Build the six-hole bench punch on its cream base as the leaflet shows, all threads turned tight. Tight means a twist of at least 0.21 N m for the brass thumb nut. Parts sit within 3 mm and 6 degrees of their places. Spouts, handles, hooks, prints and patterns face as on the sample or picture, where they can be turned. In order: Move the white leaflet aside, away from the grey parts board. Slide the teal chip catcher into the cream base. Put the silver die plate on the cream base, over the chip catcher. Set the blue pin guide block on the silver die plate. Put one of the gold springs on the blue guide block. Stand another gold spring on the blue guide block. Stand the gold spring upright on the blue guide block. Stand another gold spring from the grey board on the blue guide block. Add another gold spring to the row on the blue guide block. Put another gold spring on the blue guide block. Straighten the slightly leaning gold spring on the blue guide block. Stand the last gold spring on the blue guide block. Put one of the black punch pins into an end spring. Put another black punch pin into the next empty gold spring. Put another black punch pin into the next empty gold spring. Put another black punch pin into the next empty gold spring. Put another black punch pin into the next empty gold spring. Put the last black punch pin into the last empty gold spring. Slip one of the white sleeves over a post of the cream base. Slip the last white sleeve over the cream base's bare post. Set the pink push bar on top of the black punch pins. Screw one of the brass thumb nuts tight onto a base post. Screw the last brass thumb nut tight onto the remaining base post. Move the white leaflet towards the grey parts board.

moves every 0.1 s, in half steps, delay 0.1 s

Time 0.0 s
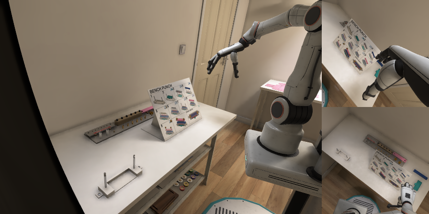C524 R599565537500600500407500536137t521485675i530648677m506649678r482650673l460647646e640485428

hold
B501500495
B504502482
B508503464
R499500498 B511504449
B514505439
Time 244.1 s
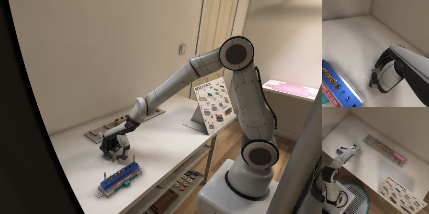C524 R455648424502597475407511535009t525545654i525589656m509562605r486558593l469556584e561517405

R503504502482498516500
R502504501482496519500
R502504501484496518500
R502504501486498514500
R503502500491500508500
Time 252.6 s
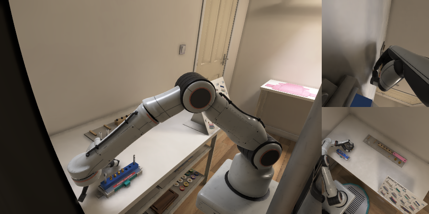C524 R454647424554554564424500564000t524554655i526578656m509562596r486559585l470557577e526544379

hold
hold
hold
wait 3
Rt500501500i500499500
Rt499500500i500499500
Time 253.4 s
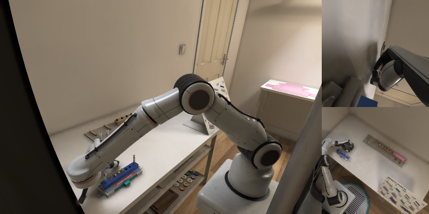C524 R453648423555553565424500564000t524554655i526578657m509562596r486559585l470557577e525545379

Rt500499500i500501500
Rt500498500i500502500
Rt501497500i500503500
R502498501t500493500i499507500m500500503r500500503l500499502
Rt500493500i499508500r500498504l501498504
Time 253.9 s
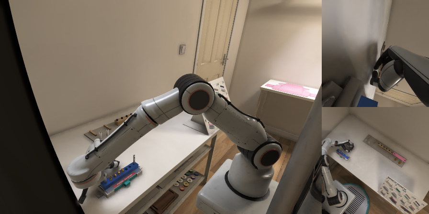C524 R453648424555553565424500564000t524552655i526581657m509562597r486559585l470557577e525545379

Rt500494500i499507500m500500503r500498506l501499506
Rm500500503l501499503
Rm500500503r500500503l500500503
Rm500500503r500500502
Rm500500503r500500502
Rm500500503
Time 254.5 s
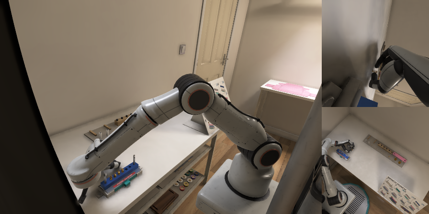C524 R453648424555553565424500564010t524544655i525589657m509562602r486557592l470555584e525545379

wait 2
R503492500
R503482500
R503470500
R502462501
R502458501
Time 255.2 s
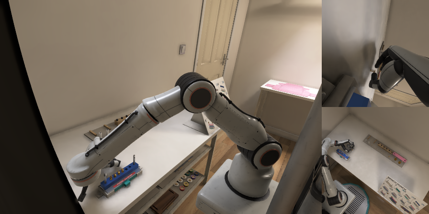C524 R453645424555553565424500564010t524544655i525589657m509562605r486557594l470555584e527543379

R503460500
R503466500
R503476500
hold
hold
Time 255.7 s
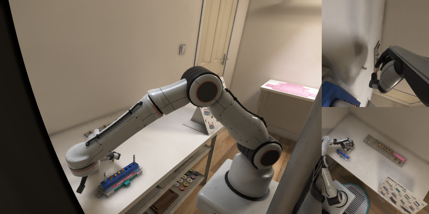C524 R453636424554553565423500564010t524544655i525589657m509562605r486557594l470555584e530539380

R502498501
hold
hold
Rt500496505i498506507
Rt500480518i496524519
Rt500461522i495545520
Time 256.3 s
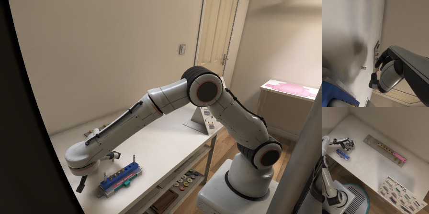C524 R453635424555553565424500564014t524542658i524593662m509562605r486557594l470555584e530539380

Rt500453515i497545511
Rt499462503i501528501
Rt497479498i502515497
Rt497489498
hold
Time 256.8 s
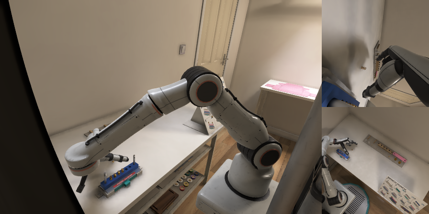C524 R453635424555553565424500564095t522487676i521646677m509562605r486557594l470555584e530539380

hold
hold
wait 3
R503498500498500503500t500509502i500488502
R503496500493500505500t500515502i500482502
R504494501491500508500t500515501i500483501
